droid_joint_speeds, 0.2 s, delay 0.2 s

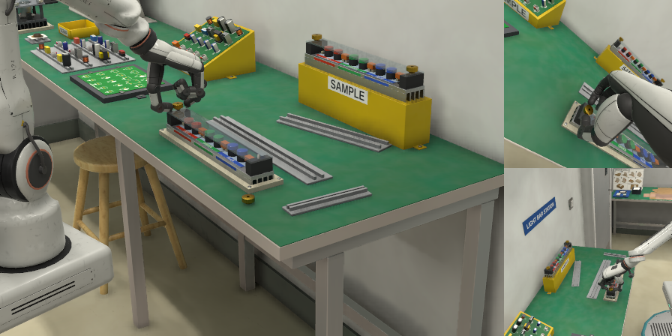R joints -22 -4 123 -50 40 51, 566 133 60, 3 -2 -100, 98 -20 3, 14, tips 25 41 155, 24 92 156, 9 62 105, -14 57 93, -30 56 85. Torso joints 334. Base. Camera -588 -1281 688, 64 66 -39, 71 -71 -3

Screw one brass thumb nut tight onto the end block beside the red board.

[0.22, -0.02, 0.03, 1.09, -0.36, -1.46, 0.89, 0.000, 0.000, 0.000, 0.000, 0.000, 0.000, 0.000, 0.000, 0.000, 0.000, 0.000, 0.000, 0.000, 0.000, 0.000, 0.000, 0.000, 0.000, 0.00]
